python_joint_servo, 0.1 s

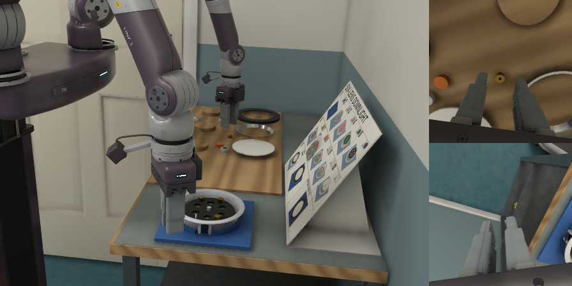R joints 14 36 33 81 1 29 -52, 469 -291 138, 1 0 -100, -60 80 0, 17. L joints 44 60 12 87 2 21 -67, 371 484 61, 0 -1 -100, 37 93 -1, 34. Torso joints 807. Base. Camera 718 -951 553, -25 90 -36, 96 28 4
right.servo_j([0.251, 0.636, 0.577, 1.412, 0.010, 0.510, -0.907])
right.gripper.move(0.017)
left.servo_j([0.766, 1.042, 0.215, 1.519, 0.030, 0.366, -1.173])
left.gripper.move(0.034)
torso.move(0.807)
base.move(0.000, 0.000, 0.000)

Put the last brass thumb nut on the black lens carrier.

right.servo_j([0.250, 0.635, 0.578, 1.412, 0.006, 0.509, -0.902])
left.servo_j([0.765, 1.047, 0.215, 1.514, 0.029, 0.368, -1.172])
left.gripper.move(0.024)
